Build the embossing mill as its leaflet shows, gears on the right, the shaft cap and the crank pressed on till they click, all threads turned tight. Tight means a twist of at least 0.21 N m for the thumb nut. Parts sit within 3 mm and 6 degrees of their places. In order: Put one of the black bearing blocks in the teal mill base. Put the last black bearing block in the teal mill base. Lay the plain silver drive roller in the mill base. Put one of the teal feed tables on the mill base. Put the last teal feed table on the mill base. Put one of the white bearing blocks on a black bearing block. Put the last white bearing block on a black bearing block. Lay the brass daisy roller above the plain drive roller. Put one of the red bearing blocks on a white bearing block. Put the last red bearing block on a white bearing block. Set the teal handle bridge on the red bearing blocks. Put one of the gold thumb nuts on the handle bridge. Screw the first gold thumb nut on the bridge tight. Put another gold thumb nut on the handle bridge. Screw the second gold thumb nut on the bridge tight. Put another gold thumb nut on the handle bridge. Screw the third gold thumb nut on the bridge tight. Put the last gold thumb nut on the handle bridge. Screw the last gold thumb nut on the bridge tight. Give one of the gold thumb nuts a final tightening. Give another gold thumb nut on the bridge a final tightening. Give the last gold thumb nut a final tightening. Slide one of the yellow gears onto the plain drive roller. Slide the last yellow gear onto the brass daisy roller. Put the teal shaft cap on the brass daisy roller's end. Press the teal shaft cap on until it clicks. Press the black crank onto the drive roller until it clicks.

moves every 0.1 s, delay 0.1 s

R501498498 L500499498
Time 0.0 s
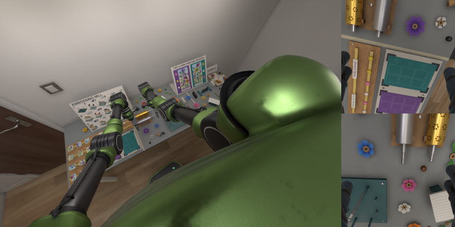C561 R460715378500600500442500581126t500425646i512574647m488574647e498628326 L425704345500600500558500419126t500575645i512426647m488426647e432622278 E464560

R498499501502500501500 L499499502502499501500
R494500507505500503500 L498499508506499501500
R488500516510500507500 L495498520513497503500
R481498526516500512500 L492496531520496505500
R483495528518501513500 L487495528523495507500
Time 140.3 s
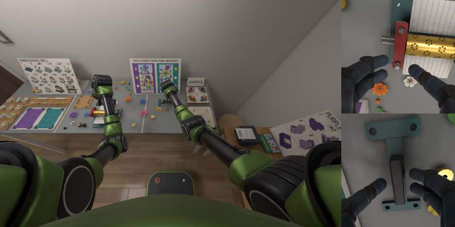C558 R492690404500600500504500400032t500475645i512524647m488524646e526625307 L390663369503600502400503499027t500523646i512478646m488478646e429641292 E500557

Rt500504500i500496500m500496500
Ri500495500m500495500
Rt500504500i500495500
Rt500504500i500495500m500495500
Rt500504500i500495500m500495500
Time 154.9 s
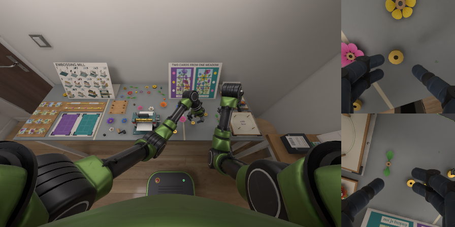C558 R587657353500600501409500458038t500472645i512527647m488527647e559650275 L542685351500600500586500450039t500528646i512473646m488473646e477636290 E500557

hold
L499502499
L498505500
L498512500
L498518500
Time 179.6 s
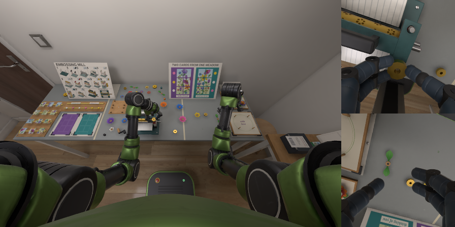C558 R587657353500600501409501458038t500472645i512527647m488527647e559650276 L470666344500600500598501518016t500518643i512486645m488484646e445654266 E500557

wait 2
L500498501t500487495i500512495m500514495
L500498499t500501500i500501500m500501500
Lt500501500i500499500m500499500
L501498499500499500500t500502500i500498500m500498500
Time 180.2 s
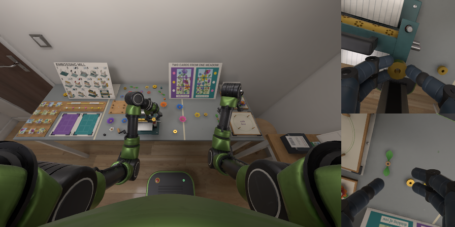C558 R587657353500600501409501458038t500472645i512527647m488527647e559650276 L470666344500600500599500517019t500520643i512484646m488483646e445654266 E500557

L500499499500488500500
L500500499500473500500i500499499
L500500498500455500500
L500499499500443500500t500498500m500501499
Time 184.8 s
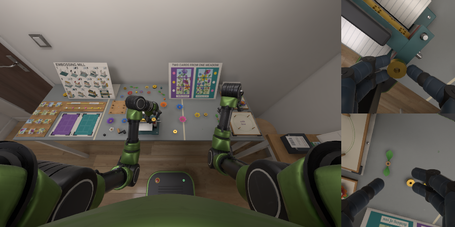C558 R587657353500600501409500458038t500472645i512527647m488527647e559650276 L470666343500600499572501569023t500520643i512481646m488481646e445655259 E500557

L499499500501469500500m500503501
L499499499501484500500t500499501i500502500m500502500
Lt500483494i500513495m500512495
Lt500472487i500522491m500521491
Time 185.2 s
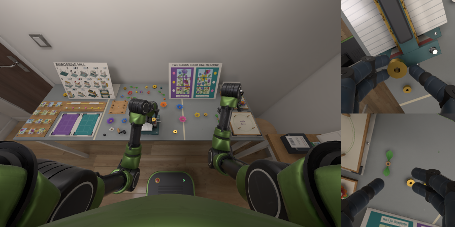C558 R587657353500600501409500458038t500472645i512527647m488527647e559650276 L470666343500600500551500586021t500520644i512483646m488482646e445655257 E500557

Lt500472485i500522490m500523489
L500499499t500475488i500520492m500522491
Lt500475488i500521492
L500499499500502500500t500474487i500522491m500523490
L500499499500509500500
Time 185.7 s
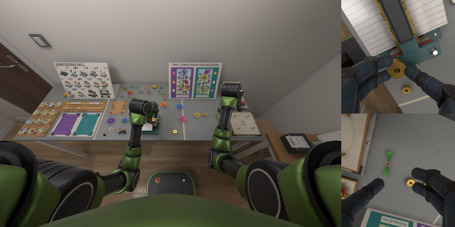C558 R587657353500600501409500458038t500472645i512527647m488527647e559650276 L470666343500600500551500586016t500517643i512485645m488484645e445655256 E500557

L500499500500518500500
L499499500500530500500
L499499500500538500500
L499499501501538499500
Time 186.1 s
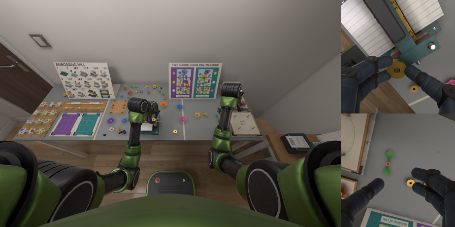C558 R587657353500600501409500458038t500472645i512527647m488527647e559650276 L470666344499600499576501565017t500517643i512485645m488483646e445655259 E500557

L499499501501533499500
L500499500500523499500
Li500518492m500526488
Li500514494
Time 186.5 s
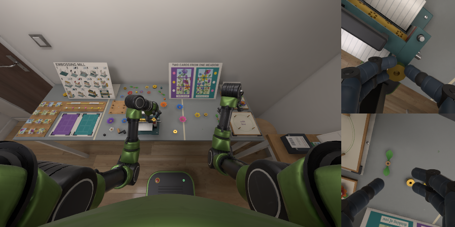C558 R588657353500600501409501458038t500472645i512527647m488527647e559650275 L470666344500600500589500546014t500517643i512490644m488482646e445654262 E500557

hold
hold
L501499498501509500500
L501499498500517500500
L501499498500524500500
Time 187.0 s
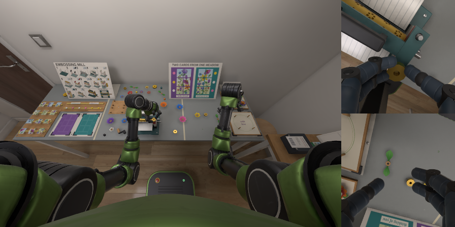C558 R587657353500600501409500458038t500472645i512527647m488527647e559650275 L470666344499600500592501539014t500517643i512490644m488482646e445654263 E500557

L501499498500526500500
L501499498500519500500
hold
L499499500500505499500i500517492m500527487
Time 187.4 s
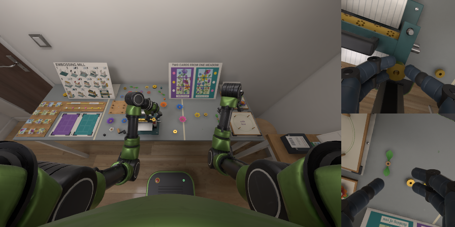C558 R587657353500600501409500458038t500472645i512527647m488527647e559650276 L470666344499600500598501519015t500517643i512487645m488482646e445653266 E500557

hold
hold
hold
R495502504500495500500 Lt500487495i500509497m500514495
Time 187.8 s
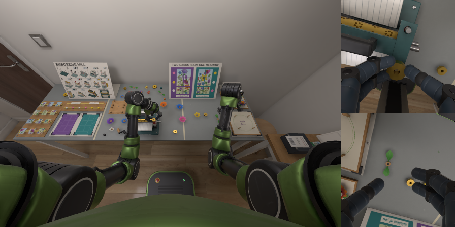C558 R587657353500600501409500458038t500472645i512527647m488527647e559650276 L470666344500600500599500517015t500517643i512487645m488482646e445653267 E500557

R489508511500489500500 Lt500499500i500501500m500501500
R478525523500478500500 Lt500501500i500499500m500499500
R469543534500468500500 Lt500502500i500497500m500497500
R463559540500462500500 Lt500502500
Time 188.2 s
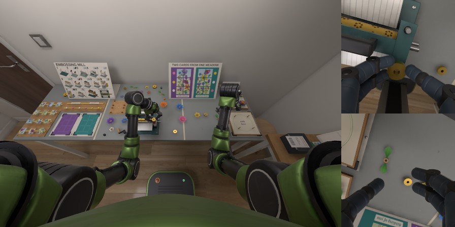C558 R583661358500600500416500445038t500472645i512527647m488527647e557651275 L470666344500600500599500516019t500519644i512486645m488480647e445653267 E500557

R462565539500462500500
R469556530501470500500
R479539520501479501500 L500495499502500500500m500500499
R489521510 L499475503507498499500
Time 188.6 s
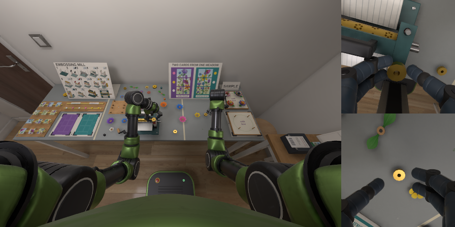C558 R572680370501600499444500417038t500472645i512527647m488527647e555651274 L470666344500600500599500516023t500521644i512484645m488478647e445653267 E500557

L498457508515497497500
R498502500501498500500 L494458512523494495500t500499500
L490473511528492493500t500501500i500495500m500499500
L485488499525489492500t500502501i500494501m500498501
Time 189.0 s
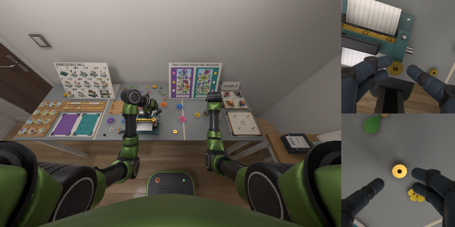C558 R570684372500600500450500414038t500472645i512527647m488527647e555651273 L469655347503598517598493520022t500520644i512484645m488478646e444654264 E500557

R500499499 L480495486519488493500t500503502i500494501
L477498472511488494500t500503502i500496501
L476500463504488495500t500506501i500494501m500496500
L474506450494488497500m500496500
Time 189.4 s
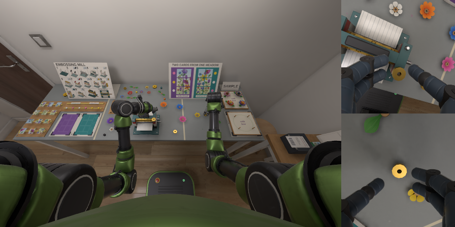C558 R571684372500600500450500413038t500472645i512527647m488527647e555651274 L463653344507592537594481530029t500524645i512478646m488477647e443656246 E500557

L472514439486488499500
L471531428476489501500
L472543425471490503500t500501500
L477538436473492504500
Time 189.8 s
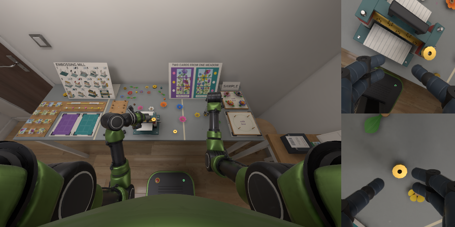C558 R571684372500600500450500414038t500472645i512527647m488527647e555651274 L454659324505597523588485545038t500528645i512474647m488473647e444656231 E500557

L484524453479495504500
L491510474
L496504488493499501500
L499501496
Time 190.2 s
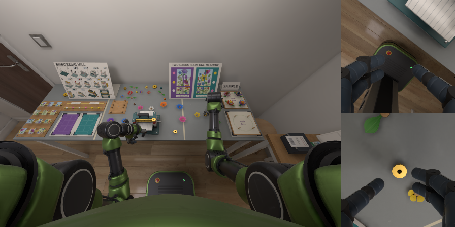C558 R571684372500600500450500414038t500472645i512527647m488527647e555651274 L448667309500600501586499551038t500528646i512473647m488473647e446655226 E500557

hold
hold
hold
hold
hold
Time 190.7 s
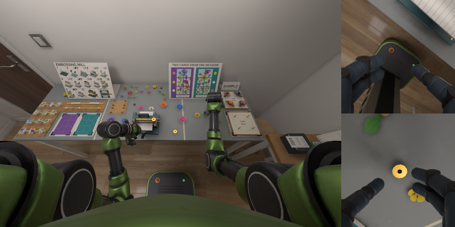C558 R571684372500600500450500414038t500472645i512527647m488527647e555651274 L448667308500600500586500552038t500528646i512473647m488473647e445655226 E500557

hold
R501500499
hold
hold
R500499499
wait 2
R499502500
R498506500
R497512500
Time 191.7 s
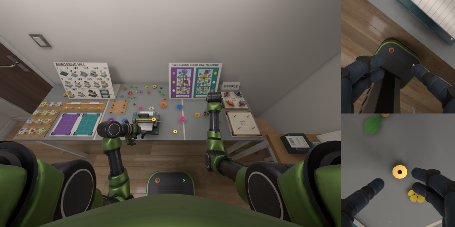C558 R571685372500600500450500414038t500472645i512527647m488527647e555651274 L448667309500600500586500552038t500528646i512473647m488473647e445655226 E500557

R498518499
R499522499
R500524499
R500520499
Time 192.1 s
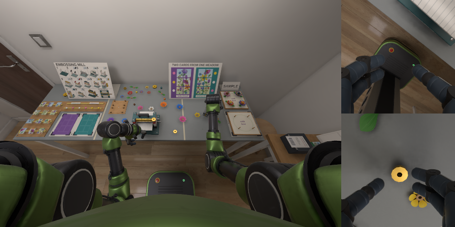C558 R570692372500600500450500414038t500472645i512527647m488527647e555652272 L448667308500600500586500552038t500528646i512473647m488473647e445655226 E500557

R500514499
R499507499
R499503499
hold
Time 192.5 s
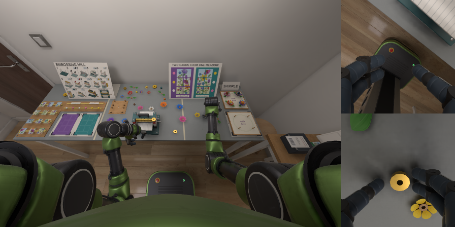C558 R570695372500600500450500414038t500472645i512527647m488527647e555652272 L448667308500600500586500552038t500528646i512473647m488473647e445655226 E500557

Rt500504500i500495500m500496500
Rt500511500i500487500m500488500
Rt500511500m500488500
Rt500512500i500488500m500488500
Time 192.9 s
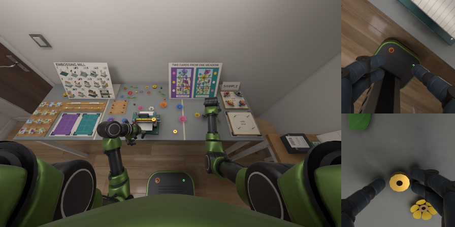C558 R570696372500600500450500414026t500478645i512521647m488521647e555652272 L448667308500600500586500552038t500528646i512473647m488473647e445655226 E500557

Rt500499500i500498499m500494500
Rt500502499i500496498m500499499
Rt500505497i500494497m500497498
Rt500508497
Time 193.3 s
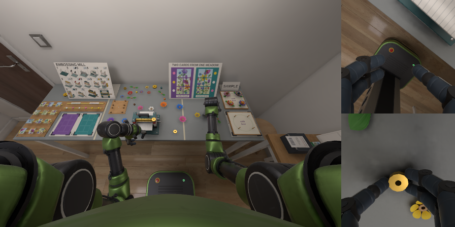C558 R570696372500600500450500414020t500479646i512517647m488516647e555652272 L448667309500600500586500552038t500528646i512473647m488473647e446655226 E500557

Rt500506498i500495499
hold
hold
R500490499t500506499i500494498
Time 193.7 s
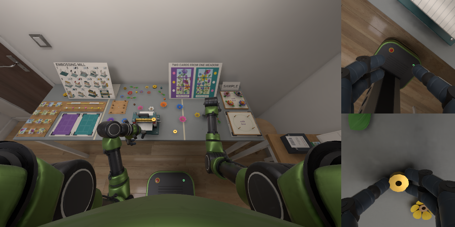C558 R570696372500600500450500414019t500480645i512518647m488516647e555652272 L448667309500600500586500552038t500528646i512473647m488473647e445655226 E500557

R500478499500501501500
R496456500499502502500
R489443501497504505500t500506498m500496499
R474453505493509511500i500493498
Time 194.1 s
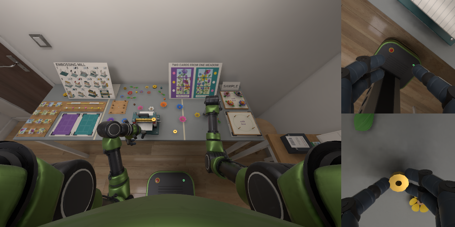C558 R569687372499600500449499414019t500481646i512518647m488516647e555651274 L448667308500600500586500552038t500528646i512473647m488473647e445655226 E500557

R457475509489515518500t500507498
R440493513485523523500
R428497515483529526500
R421493517482533526500
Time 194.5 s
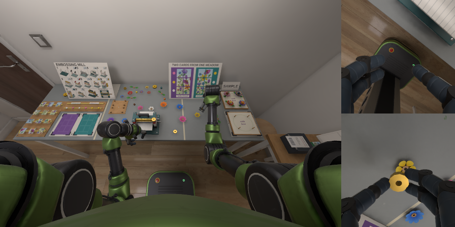C558 R555679375478597490436478426019t500481645i512518647m488516647e553645287 L448667309500600500586500552038t500528646i512473647m488473647e445655226 E500557

R419487517481536524500
R419482517480538520500
R419479518479540517500
R421477522481541514500
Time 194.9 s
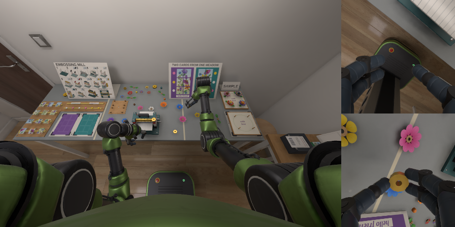C558 R524674382446583486423444470019t500481645i512518647m488516647e548637300 L448667308500600500586500552038t500528646i512473647m488473647e446655226 E500557

R424476526483541511500
R426476530487541509500
R428476532489542507500
R431477530489542506500
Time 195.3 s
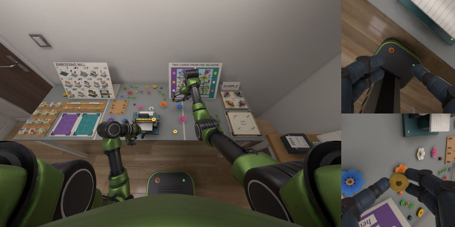C558 R499667392433575501427434517019t500481645i512518647m488516647e540626310 L448667308500600500586500552038t500528646i512473647m488473647e446655226 E500557

R434478526489543504500
R437480519487543503500
R440482513486543502500
R444483505485543500500
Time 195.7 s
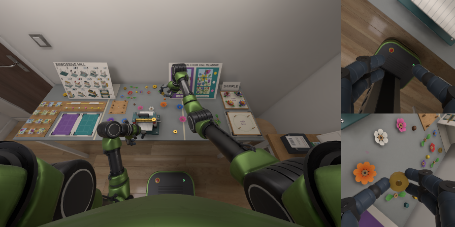C558 R480661399436574520444436553019t500481645i512518647m488516647e530617315 L448667308500600500586500552038t500528646i512473647m488473647e446655226 E500557

R448485498484543499500
R451487489482543497500
R453489481480543496500
R455490471478543495500
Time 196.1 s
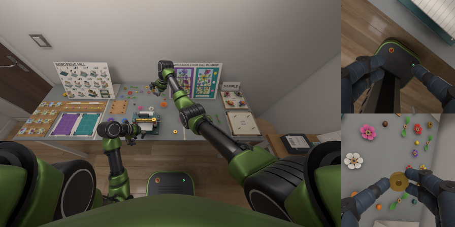C558 R461656398453581535482453586019t500481645i512518647m488516647e519610316 L448667308500600500586500552038t500528646i512473647m488473647e446655226 E500557

R457491462477543493500
R460493451475543491500
R462492442474542489500
R465493433473541487500
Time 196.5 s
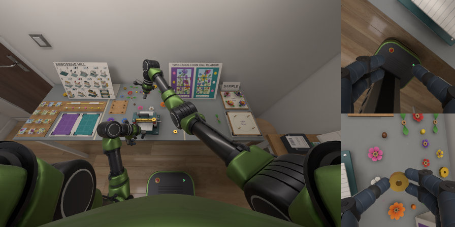C558 R447654384478593528524478595019t500481645i512518647m488516647e509607313 L448667308500600500586500552038t500528646i512473647m488473647e446655226 E500557

R467496428473538487500
R471512433477533489500
R476527444482527492500
R485527463488518495500
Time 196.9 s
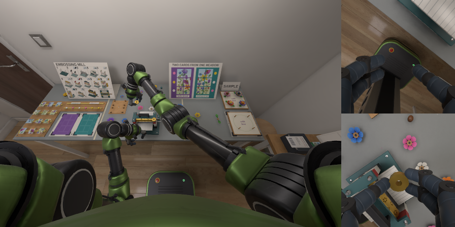C558 R437657363498600506557496582019t500481645i512518647m488516647e502609306 L449667308500600500586500552038t500528646i512473647m488473647e446655226 E500557

R492516479493511498500
hold
R500501496
hold
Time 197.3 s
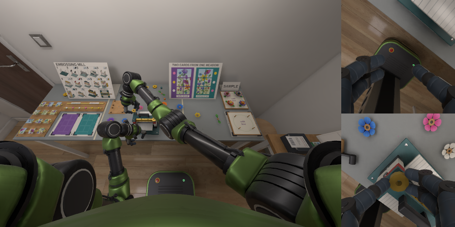C558 R435661357500600500565500576019t500481645i512518647m488516647e502611304 L449667308500600500586500552038t500528646i512473647m488473647e446655226 E500557

R501499499
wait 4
R502498499
hold
hold
R502499499
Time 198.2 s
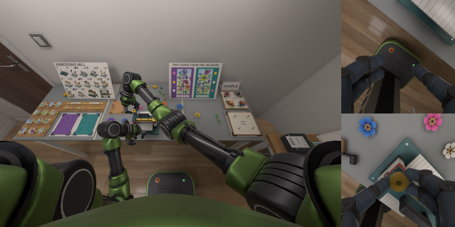C558 R435661357500600500565500576019t500481645i512518647m488516647e502611304 L449667308500600500586500552038t500528646i512473647m488473647e446655226 E500557

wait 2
R502503498
R502507497501500500500
R502509497
R502508497501502500500
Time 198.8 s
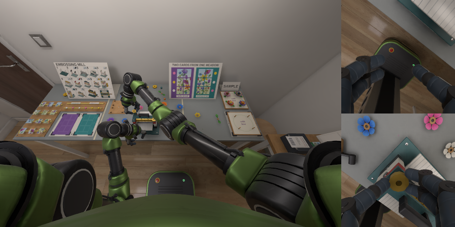C558 R435663357500600501565499576019t500481645i512518647m488516647e502612304 L449667308500600500586500552038t500528646i512473647m488473647e446655226 E500557

R502505498501511500500
R501502499501522500500
R501500499500538500500
R501500499500548500500
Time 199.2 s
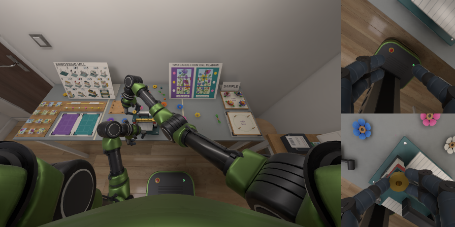C558 R435664357501600501579499561019t500481646i512518647m488516647e504617301 L449667308500600500586500552038t500528646i512473647m488473647e446655226 E500557

R501500499500547501500
R501500499500537501500
R501499499500523501500
hold
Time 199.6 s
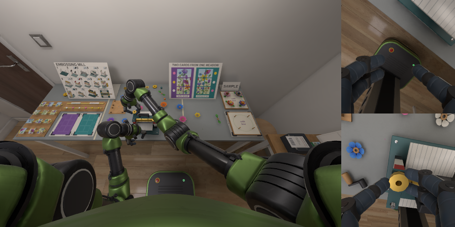C558 R435664357501600500598499518019t500481646i512518647m488516647e508625296 L449667308500600500586500552038t500528646i512473647m488473647e446655226 E500557

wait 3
Rt500505498i500495498
R501499500t500502500i500498500m500499500
Rt500499500i500501500m500501500
R501499500500499501500t500498500i500502500m500502500
R501499499500490501500t500497500i500504500m500504500
